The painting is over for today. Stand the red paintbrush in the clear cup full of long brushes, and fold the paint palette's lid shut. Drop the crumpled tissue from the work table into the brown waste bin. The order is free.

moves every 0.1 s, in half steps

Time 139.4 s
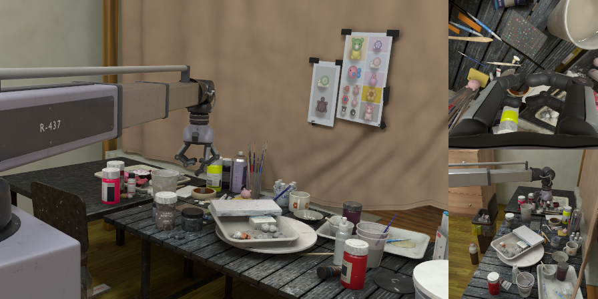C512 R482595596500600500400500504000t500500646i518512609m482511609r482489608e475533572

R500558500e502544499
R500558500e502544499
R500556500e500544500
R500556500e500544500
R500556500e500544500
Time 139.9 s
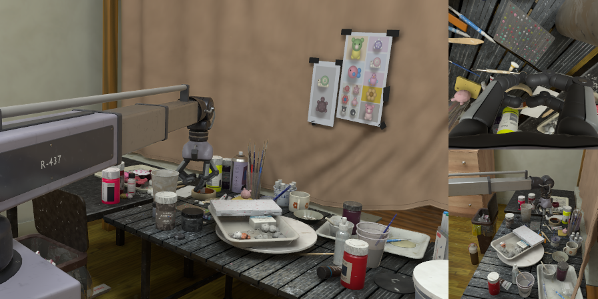C512 R482607596500600500400500504000t500500646i518512609m482511609r482489608e475546572

R500548500e502542499
R500538500e502538499
R500518500e502518499
hold
hold
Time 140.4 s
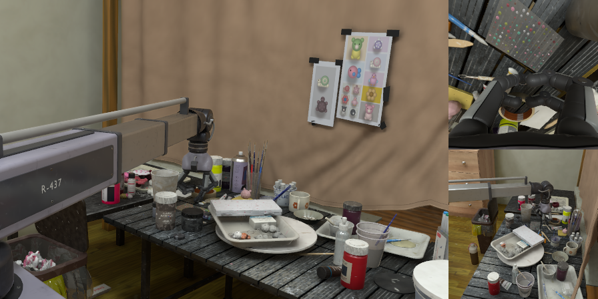C512 R482615596500600500400500504000t500500646i518512609m482511609r482489608e475553572

hold
hold
R505500502
R510500502501500502500
R512500503
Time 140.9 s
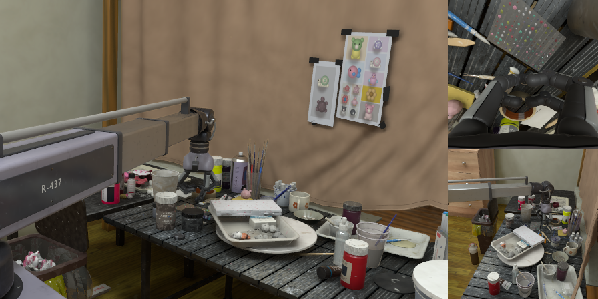C512 R483614597500600500400500504000t500500647i518512609m482511609r482489608e476553572

R512500502
R509500496
R508500492
R506500489
R503500488
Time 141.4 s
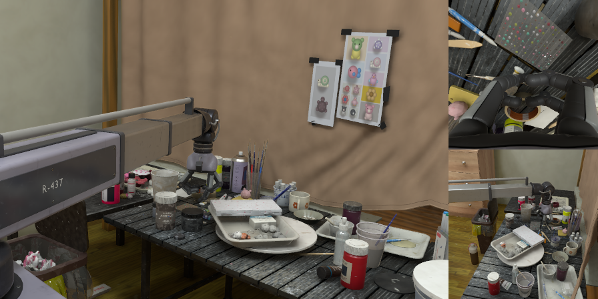C512 R485614595500600501400500504000t500500646i518512609m482511609r482489608e478553571

R503500486
R503500486
R503500488
R502500490
hold
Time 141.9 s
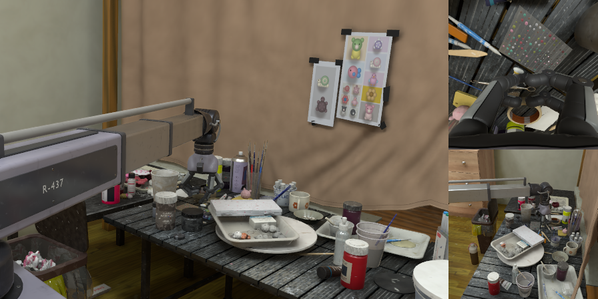C512 R486614592500600501400500504000t500500646i518512609m482511609r482489608e479553568

hold
hold
R501500506
R502500514
R507500517
